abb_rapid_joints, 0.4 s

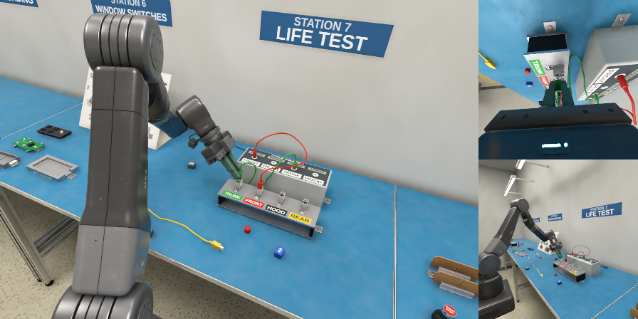R joints -22 44 85 -39 72 132, 578 15 960, 1 -64 -77, 100 1 0, 11. Torso joints 448. Base. Camera -61 -261 1498, 75 32 -57, 42 -91 4
MoveAbsJ [-22.4,44.5,85.3,-38.8,72.1,131.8], vmax, fine, tool0;
g_MoveTo 10.9;
Set_torso [448.1];
Set_base [0.0,0.0,0.0];

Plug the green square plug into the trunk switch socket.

MoveAbsJ [-22.3,45.3,85.7,-39.1,71.1,132.5], vmax, fine, tool0;
g_MoveTo 0.3;
Set_base [-0.1,0.1,0.0];
